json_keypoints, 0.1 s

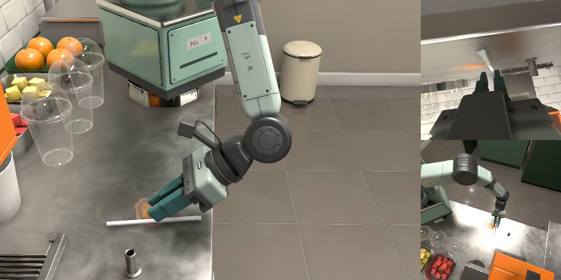R 323 376 35, 63 -50 -59, 63 78 0, 16. Camera 636 826 534, -58 -60 -56, -72 70 0
{"arm": {"points": [247.3, 436.9, 106.2, 311.2, 362.2, 35.1, 333.9, 390.5, 35.0]}}

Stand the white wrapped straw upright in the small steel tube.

{"arm": {"points": [251.0, 434.8, 96.0, 315.1, 360.2, 24.9, 337.7, 388.5, 24.8]}}
